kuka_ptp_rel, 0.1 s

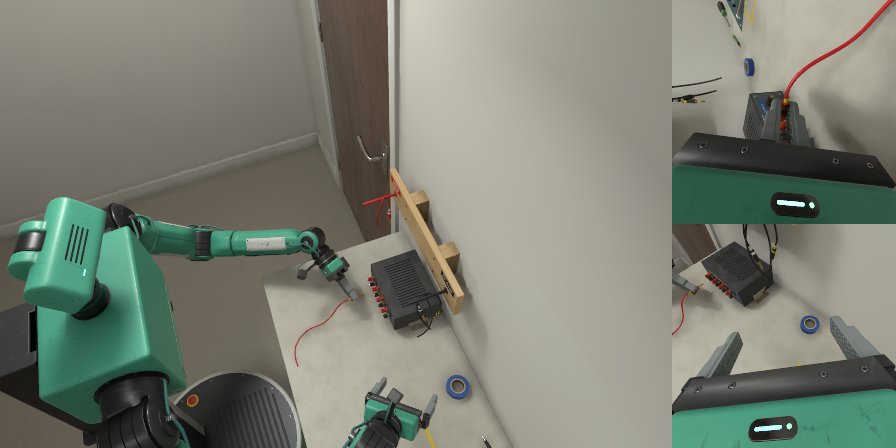R joints 12 50 -4 118 -111 62 -23, 589 -314 264, 63 51 -58, 70 -70 14, 110. L joints 19 23 -29 95 -107 57 -144, 594 52 86, 27 -83 -50, -13 48 -87, 9. Torso joints 748. Base. Camera 416 -620 1409, 14 57 -81, 93 -36 -10

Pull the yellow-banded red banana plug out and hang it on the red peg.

L: PTP_REL {A1 -0.32, A2 0.33, A3 1.90, A4 2.23, A5 -1.57, A6 0.31, A7 7.63}
L: GRIP(0.0)
